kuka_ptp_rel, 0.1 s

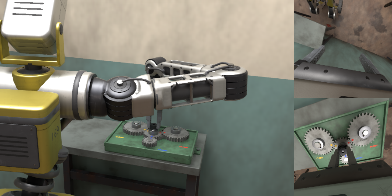R joints 116 76 -116 129 -85 86 62, 328 -293 884, 0 0 -100, -18 -98 0, 23. L joints -7 127 39 99 133 -107 32, 328 321 1156, 0 0 -100, 0 100 0, 110. Torso joints 327. Base. Camera -748 -353 1385, 93 8 -35, 10 -99 4

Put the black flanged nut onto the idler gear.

R: PTP_REL {A1 -0.55, A2 0.05, A3 0.67, A4 -0.03, A5 0.00, A6 0.18, A7 11.96}
R: GRIP(12.6)
L: PTP_REL {A1 -0.01, A2 0.03, A3 0.01, A4 -0.07, A5 0.02, A6 -0.03, A7 -0.03}
